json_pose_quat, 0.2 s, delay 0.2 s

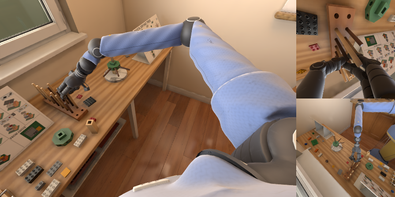R 782 196 131, 16 69 -70, -63 62 47, 0, tips 0 -11 175, 15 13 179, -15 2 175. Base. Camera 128 -35 686, 59 -26 -76, -40 -91 0
{"arm": {"position": [0.782, 0.196, 0.131], "rotation": [0.200, -0.286, 0.877, 0.331], "gripper": 0.000, "thumb": [0.000, -0.011, 0.175], "index": [0.015, 0.013, 0.179], "middle": [-0.015, 0.002, 0.175]}, "base": [0.000, 0.000, 0.000]}

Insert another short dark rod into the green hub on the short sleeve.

{"arm": {"position": [0.790, 0.176, 0.202], "rotation": [0.185, -0.243, 0.890, 0.339], "thumb": [0.000, 0.000, 0.170], "index": [0.015, -0.003, 0.172], "middle": [-0.015, -0.001, 0.173]}}
